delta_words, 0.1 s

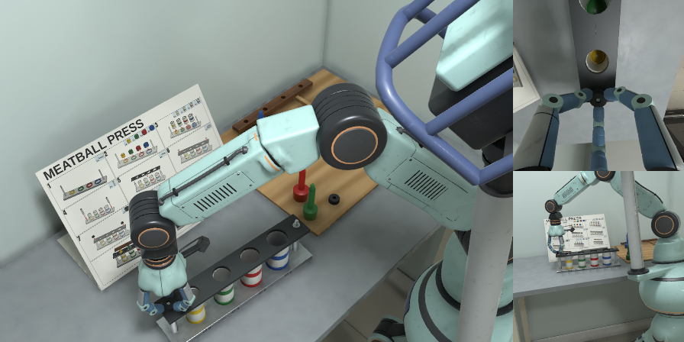R -175 1006 606, -1 100 0, 12 0 -99, 21, tips 0 -19 146, 16 9 146, -17 10 146. Base. Camera 1128, 0 73 69, 100 0 0

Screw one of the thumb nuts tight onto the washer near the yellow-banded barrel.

R down 1 near 1 tipnear 1 cw 28 close 15t500515493i482490489m518489490 B500500500
